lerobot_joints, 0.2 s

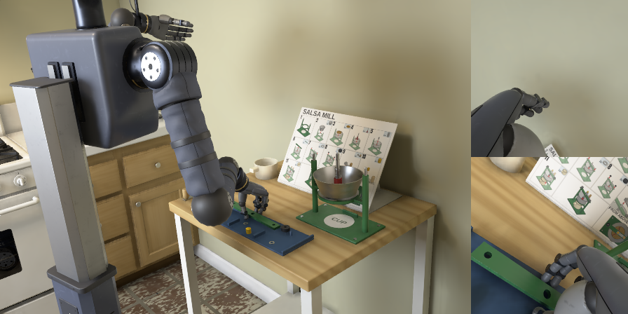R joints -8 21 -30 106 -15 -62 57, 418 -166 24, 3 6 -100, 97 -24 1, 35, tips 16 21 124, 24 70 125, 6 72 125, -10 40 66, -21 39 59. L joints 57 37 -27 138 32 -91 133, 516 115 611, 59 -79 -19, -77 -62 16, 96, tips 15 12 123, 21 -106 124, 4 -106 125, -13 -107 122, -28 -104 102. Torso joints 916. Base. Camera -670 -989 693, 74 59 -33, 60 -80 -8
{"right_j1.pos": -7.5, "right_j2.pos": 20.8, "right_j3.pos": -30.5, "right_j4.pos": 105.6, "right_j5.pos": -14.8, "right_j6.pos": -61.7, "right_j7.pos": 56.6, "right_grip.pos": 36, "right_thumb_x.pos": 15.5, "right_thumb_y.pos": 20.9, "right_thumb_z.pos": 124.4, "right_index_x.pos": 23.8, "right_index_y.pos": 69.9, "right_index_z.pos": 125.4, "right_middle_x.pos": 5.9, "right_middle_y.pos": 71.6, "right_middle_z.pos": 125.0, "right_ring_x.pos": -9.6, "right_ring_y.pos": 40.2, "right_ring_z.pos": 66.2, "right_little_x.pos": -20.8, "right_little_y.pos": 38.9, "right_little_z.pos": 59.5, "left_j1.pos": 56.7, "left_j2.pos": 37.4, "left_j3.pos": -27.3, "left_j4.pos": 138.5, "left_j5.pos": 32.3, "left_j6.pos": -90.8, "left_j7.pos": 133.4, "left_grip.pos": 100, "left_thumb_x.pos": 15.0, "left_thumb_y.pos": 12.0, "left_thumb_z.pos": 123.1, "left_index_x.pos": 21.1, "left_index_y.pos": -105.7, "left_index_z.pos": 124.2, "left_middle_x.pos": 4.0, "left_middle_y.pos": -106.2, "left_middle_z.pos": 125.3, "left_ring_x.pos": -12.6, "left_ring_y.pos": -106.9, "left_ring_z.pos": 121.5, "left_little_x.pos": -28.2, "left_little_y.pos": -104.4, "left_little_z.pos": 102.2, "t1.pos": 916.1, "forward.pos": 0.0, "left.pos": 0.0, "turn_left.pos": 0.0}

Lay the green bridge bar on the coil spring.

{"right_j1.pos": -7.5, "right_j2.pos": 20.8, "right_j3.pos": -30.4, "right_j4.pos": 105.7, "right_j5.pos": -14.8, "right_j6.pos": -61.7, "right_j7.pos": 56.6, "right_grip.pos": 29, "right_thumb_x.pos": 14.5, "right_thumb_y.pos": 24.9, "right_thumb_z.pos": 124.4, "right_index_x.pos": 23.8, "right_index_y.pos": 64.9, "right_index_z.pos": 125.4, "right_middle_x.pos": 5.9, "right_middle_y.pos": 67.6, "right_middle_z.pos": 125.0, "right_ring_x.pos": -9.7, "right_ring_y.pos": 40.1, "right_ring_z.pos": 66.5, "right_little_x.pos": -20.5, "right_little_y.pos": 38.8, "right_little_z.pos": 59.5, "left_j1.pos": 56.7, "left_j2.pos": 37.4, "left_j3.pos": -27.3, "left_j4.pos": 138.5, "left_j5.pos": 32.3, "left_j6.pos": -90.8, "left_j7.pos": 133.4, "left_grip.pos": 100, "left_thumb_x.pos": 15.0, "left_thumb_y.pos": 12.0, "left_thumb_z.pos": 123.1, "left_index_x.pos": 21.1, "left_index_y.pos": -105.6, "left_index_z.pos": 124.2, "left_middle_x.pos": 4.0, "left_middle_y.pos": -106.2, "left_middle_z.pos": 125.3, "left_ring_x.pos": -12.6, "left_ring_y.pos": -106.9, "left_ring_z.pos": 121.5, "left_little_x.pos": -28.2, "left_little_y.pos": -104.4, "left_little_z.pos": 102.2, "t1.pos": 916.1, "forward.pos": 0.2, "left.pos": 0.0, "turn_left.pos": 0.0}
